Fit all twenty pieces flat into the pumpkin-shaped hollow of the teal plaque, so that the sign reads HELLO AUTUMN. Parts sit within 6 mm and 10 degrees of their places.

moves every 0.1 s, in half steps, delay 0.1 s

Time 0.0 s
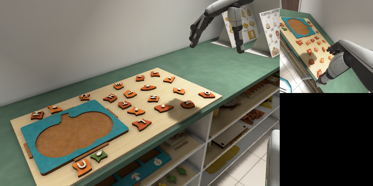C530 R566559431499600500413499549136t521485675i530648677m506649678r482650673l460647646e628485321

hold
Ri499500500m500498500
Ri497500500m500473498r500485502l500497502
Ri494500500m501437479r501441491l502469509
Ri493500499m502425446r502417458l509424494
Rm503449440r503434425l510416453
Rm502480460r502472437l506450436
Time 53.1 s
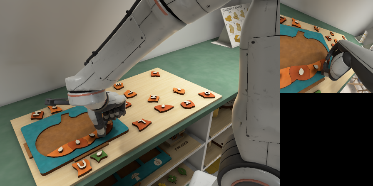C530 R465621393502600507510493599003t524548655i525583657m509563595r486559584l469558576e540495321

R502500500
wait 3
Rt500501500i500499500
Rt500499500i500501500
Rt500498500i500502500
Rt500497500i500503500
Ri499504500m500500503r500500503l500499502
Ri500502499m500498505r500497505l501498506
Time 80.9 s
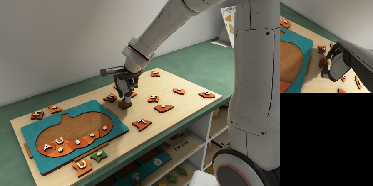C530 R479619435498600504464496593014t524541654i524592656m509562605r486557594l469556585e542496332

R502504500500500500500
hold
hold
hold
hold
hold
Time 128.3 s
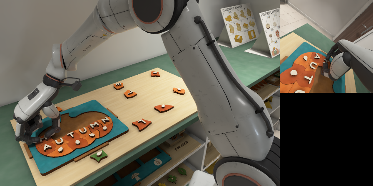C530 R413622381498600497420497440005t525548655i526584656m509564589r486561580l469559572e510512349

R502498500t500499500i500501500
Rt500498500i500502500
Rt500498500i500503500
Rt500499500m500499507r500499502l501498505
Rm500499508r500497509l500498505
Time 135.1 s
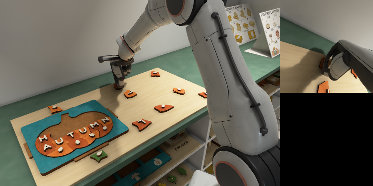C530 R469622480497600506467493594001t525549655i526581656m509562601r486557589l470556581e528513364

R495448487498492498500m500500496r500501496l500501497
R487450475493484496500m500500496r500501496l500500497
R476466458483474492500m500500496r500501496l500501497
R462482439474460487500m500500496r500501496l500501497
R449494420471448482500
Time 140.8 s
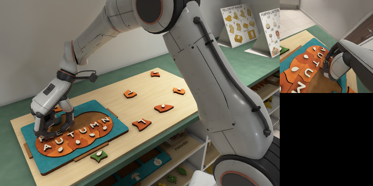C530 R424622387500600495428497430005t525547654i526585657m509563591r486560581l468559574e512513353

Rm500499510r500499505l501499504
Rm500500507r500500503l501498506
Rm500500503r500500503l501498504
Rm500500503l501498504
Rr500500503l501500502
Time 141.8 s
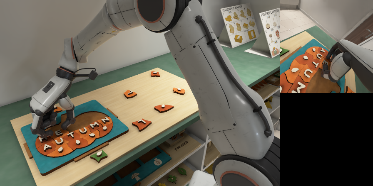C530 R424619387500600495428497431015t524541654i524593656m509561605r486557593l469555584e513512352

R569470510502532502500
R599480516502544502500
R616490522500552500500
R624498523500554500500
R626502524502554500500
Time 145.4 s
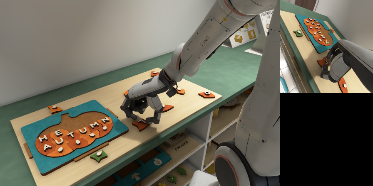C530 R498622404496600501407496536017t524539654i524594656m509561605r486557594l469555585e551494317

hold
hold
hold
Rt500508500i500496500
hold
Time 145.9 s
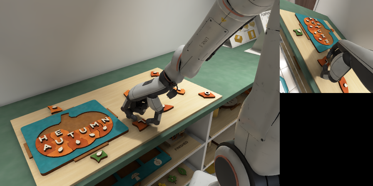C530 R498623404496600501407496536015t524541655i524593656m509561605r486557594l469555585e551494318

Ri500496500
Rt500501500i500495500
Rt500496500i500499500
Rt500498499i500499499r500500499
R500500500t501503498i501495498m500500496r500500496l501501497
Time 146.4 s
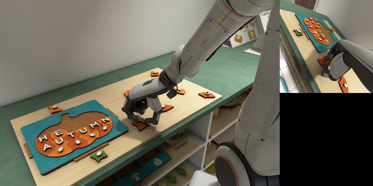C530 R498623404496600501407496536010t524544654i525589656m509561605r486557594l469555585e551494318

Rt501506498i501493498m500499495r500500496l501501496
Rt500500501i500501501m500500502r500500501l500500501
Rt500503500i500499500m500501503r500500502l500500502
Rt500505498i500497498m500501498r500501498l500500499
Rt501506498i501495498m500500495r500500496l501501496
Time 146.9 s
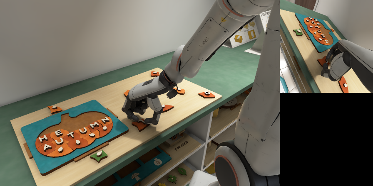C530 R498623404496600502407496536009t524545655i525588657m509562604r486557593l470556584e551494318

R500494500m500500495r500500496
R500482500i501494498m500500496r500500496l501501497
R500468500500502500500m500500496r500501496l501501497
R498456500500504500500t500506498m500500496r500501496l500501497
R490456500498512498500m500500496r499501496l500501497
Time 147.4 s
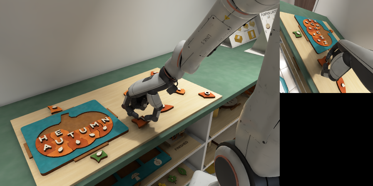C530 R497616404496600502407495537008t525545655i525588657m509562595r486558585l470558577e552494312

R484464501497522493500m500500496r499501496l500501497
R477476501496528491500m500501496r500501496l500501497
R477488503494528489500
R479496504491526486500m500502498r500502498l500501498
R479500504489526485500
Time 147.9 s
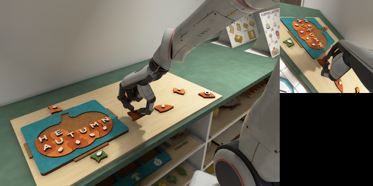C530 R493611404505600496418507557009t524545655i525588657m509563590r486560580l469559573e555495308

R476498505491528486500
R477498503492530488500
R477498503493534493500
R475498503497538495500
R475500501498540498500
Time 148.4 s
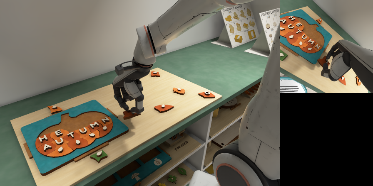C530 R486611404512598485441519578009t524545655i525588657m509564589r486561579l469560572e553494313

R473498501502542500500
R473498501504542503500
R476498499505542503500
R476500497510542502500
R475500495514540503500
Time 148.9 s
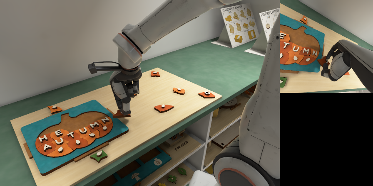C530 R479611404504599485475515596009t524545655i525588657m509564589r486561579l469560572e552494315

R475500495516540503500
R473500494518544502500
R469498494520548500500
R460498494519558498500
R450498494513572497500
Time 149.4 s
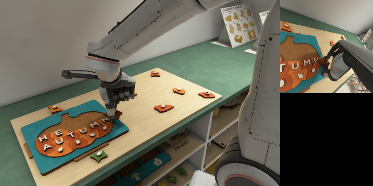C530 R472611403500600500513500599009t524545655i525588657m509564589r486561579l469560572e548494318

R442500494507582497500
R440502492502586498500
R441502490498588500500
R439502488496588499500
R439502488496586501500
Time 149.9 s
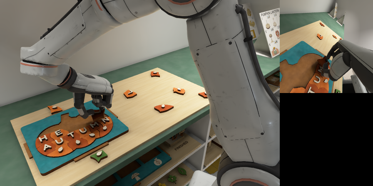C530 R454611401504600504584495553009t524545655i525588657m509564589r486561579l469560572e512506335

R437504487497586504500
R439506488497586504500
R441510490495582503500
R447516491495572503500
R458524493497556504500
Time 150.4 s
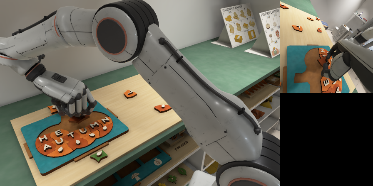C530 R438613397505600501598495480009t524545655i525588657m509564589r486561579l469560572e490529349

R474526497497536504500
R488520498497516504500
R496512499497504504500
hold
hold
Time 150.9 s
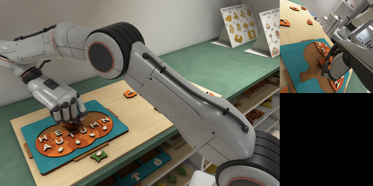C530 R434617397505600499593495464009t524545655i525588657m509564589r486561579l469560572e487536353

hold
hold
hold
R504498499
hold
hold
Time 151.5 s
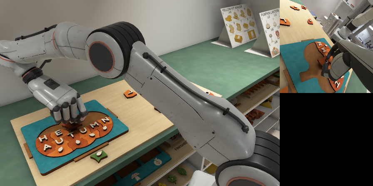C530 R434617396504600499593496464009t524545655i525588657m509564589r486561579l469560572e487535353

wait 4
R502500500
R502504500498500500500
R502510500
R502512500
R502510500500502502500
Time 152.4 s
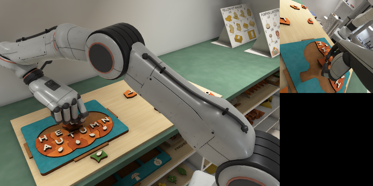C530 R434619397504600498593495464009t524545655i525588657m509564589r486561579l469560572e487536354

R502508500
R502506498
R501504494
R501502494
R501502496
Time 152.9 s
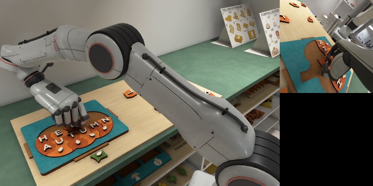C530 R434621396504600498593496463009t524545655i525588657m509564589r486561579l469560572e487536354

hold
R502500500
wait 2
Rt501505498
Rt500502499i500498499
Rt500499500i500501500
hold
Rt500498500i500502500
Rt500497500i500503500m500499505r500498503l500499502
Rm500498510r500497509l501497507
Rm500497511r500499507l501498505
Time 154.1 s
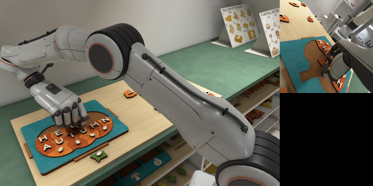C530 R434622396504600498593496463013t524543655i525591657m509563593r486559581l469559574e487536354

Rm499500508r500499504l502497505
Rm499500506r500500503l501498504
Rl501498504
Rm500500502r500500503
Rr500500503l500500502
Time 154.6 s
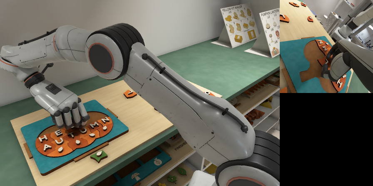C530 R434622396504600498593496463014t524542655i525592657m508561604r486558589l470555581e487536354

R502496498t500498500i499502500r500500503
R502488498r500499502l500501502
R502480500500498500500t500498500m500500501r500499502
R507470507500494500500
R515464515500488500500
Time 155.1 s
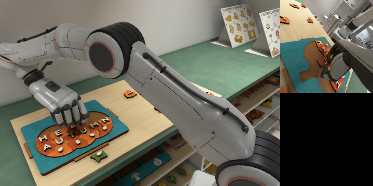C530 R434618397504600498594496465017t524540655i524594657m509562606r486557594l470556585e487535353

R537466538500472500500
R558472565500454500500
R576484587500438498500
R584492597500430498500
R587498602502426498500
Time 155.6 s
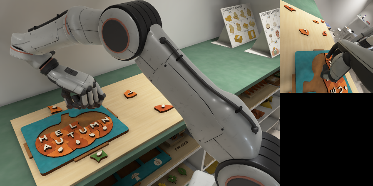C530 R450612415504600499599496511017t524540655i524594657m509561606r486557594l470556585e498522352

R587498604502424498500
R585498603502424498500
R581498600504426501500
R579504594504430501500
R577510591504432501500
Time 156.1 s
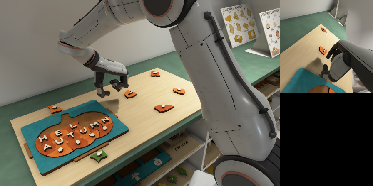C530 R472613444503600501569497573017t524540655i524594657m509561606r486557594l470556585e519507348

R565520579504440501500
R553528562504452501500
R533530537506470501500
R517524518504486501500
R505514505504496501500
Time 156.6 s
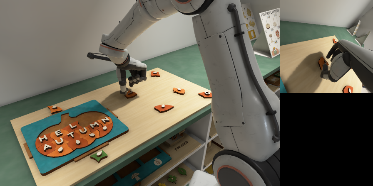C530 R484620458502600502537497593017t524540655i524594657m509562606r486557594l470556585e527505350

hold
hold
hold
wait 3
R500498498
hold
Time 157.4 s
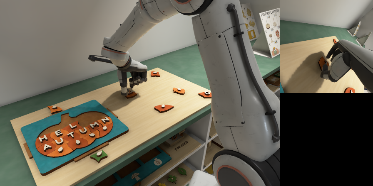C530 R484621459502600504537496593017t524540655i524594657m509562606r486557594l470556585e527505350

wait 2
R502504498500500502500
R503510496
R503512496500500502500
R502510498
hold
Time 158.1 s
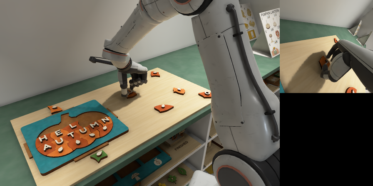C530 R484623458500600503537497593017t524540655i524594657m509562606r486557594l470556585e527505351

hold
R500498498
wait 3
Rt501506500i501494499
hold
Rt500505500i501494500
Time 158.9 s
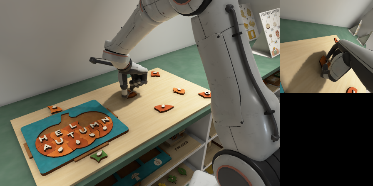C530 R484624458500600503537497593010t525544655i525590656m509561606r486557594l470556585e527505351

Ri500495500
Rt500496500i500499500
Rt500499499i500498499m500500499r499500499l500500499
Rt500503498i501495498m500500496r500500496l501501497
Rt500505498m500499495r500500496l501501496
Ri501495498m500500495r500500496l501501496
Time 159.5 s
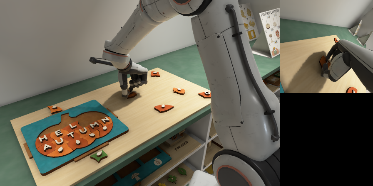C530 R484624458500600503537497593009t524543654i525587656m509561603r486557591l470556582e527505351

Rt501506498i501494498m500500495r500500496l500501497
R502492498m500500496r500500496l500501497
R502480498t500504499i500496499m500500496r500501496l500501497
R499464496500504500500t500503499i500497498m500501496r500501497l500501497
R494452489500508500500r499502498l500500498
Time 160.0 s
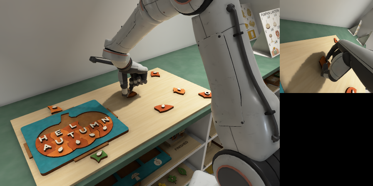C530 R484621458501600503537497593009t524543655i525587657m509561595r486557585l470558577e528505349

R481450474500520500500m500501500
R465458454500540500500
R451474433500558498500t501504499i501496499m500501500r500501499
R441490418500570498500m500501498r500501498l501500499
R435500411498576500500t501505498i501495498m500501497r500501497l501501498
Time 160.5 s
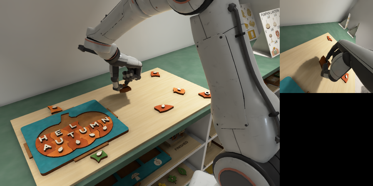C530 R478611449501600504562496578010t524543655i525587656m509563594r486559584l469558575e524505347

R433502407496576499500t501506498m500500497r500501497l500501498
R433502407496576499500i501494497m500500498r500501498
R432502404496578499500m500500498r500501498
R431506406496578499500l500500499
R431512406496576501500
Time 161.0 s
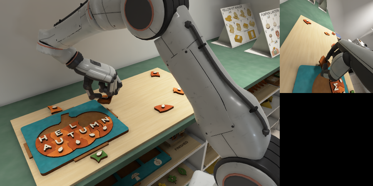C530 R458611421504600502599496510010t525543655i525587657m509564590r486561580l469559573e501520352

R441520418496566501500
R452524435498552502500
R470524457498534502500
R488520479496516501500
R499514496
